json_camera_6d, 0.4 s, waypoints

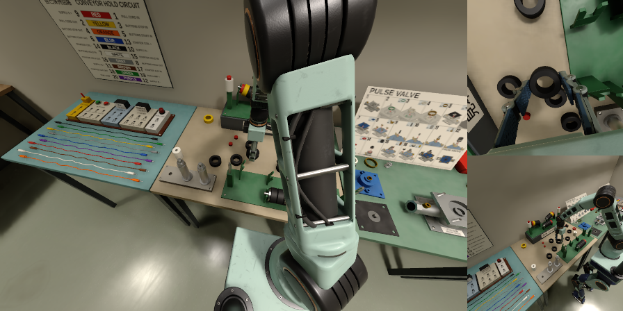R 89 -17 723, 0 59 81, -18 79 -58, 58. Base. Camera 657, 0 -59 -80
{"arm": {"position": [0.089, -0.017, 0.723], "rotation": [0.983, 0.149, -0.106, -0.183, 0.793, -0.581], "gripper": 0.058}, "base": [0.000, 0.000, 0.000]}

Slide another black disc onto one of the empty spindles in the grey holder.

{"arm": {"position": [-0.038, -0.064, 0.652], "rotation": [0.969, -0.201, 0.145, 0.248, 0.780, -0.575], "gripper": 0.049}, "base": [0.000, 0.000, 0.000]}
